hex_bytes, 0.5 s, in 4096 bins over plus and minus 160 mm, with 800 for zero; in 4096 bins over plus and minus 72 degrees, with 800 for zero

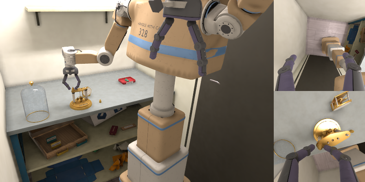R -400 565 1219, 1 100 0, 98 -1 20, 24, tips 0 -20 146, 0 20 146. L 96 138 465, 0 100 0, -65 0 76, 126, tips 0 75 146, 0 -74 147. Base. Camera 1507, 2 43 90, 100 -4 0

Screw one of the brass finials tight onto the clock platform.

7F88048058007FE1C2D07800800800800800800800800800800800800000800800800800800800800800800
